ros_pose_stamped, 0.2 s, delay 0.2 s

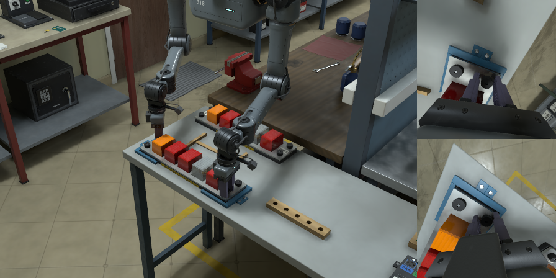R 321 -112 40, 0 0 -100, -77 -64 0, 32. L 423 297 39, 0 1 -100, 99 12 0, 32. Base. Camera 1496 1072 1154, -65 -51 -56, -62 79 -1
right_pose: {position: {x: 0.3206, y: -0.1115, z: 0.0399}, orientation: {x: 0.906, y: -0.424, z: 0.000, w: 0.001}}
right_gripper: {position: 0.0318}
left_pose: {position: {x: 0.4228, y: 0.2974, z: 0.0394}, orientation: {x: -0.664, y: -0.748, z: -0.003, w: 0.001}}
left_gripper: {position: 0.0319}
base: {forward: 0.0000, left: 0.0000, turn_left: 0.000}

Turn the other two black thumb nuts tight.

right_pose: {position: {x: 0.3207, y: -0.1120, z: 0.0399}, orientation: {x: 1.000, y: -0.018, z: 0.001, w: 0.001}}
left_pose: {position: {x: 0.4239, y: 0.2970, z: 0.0404}, orientation: {x: -0.278, y: -0.961, z: -0.004, w: 0.000}}
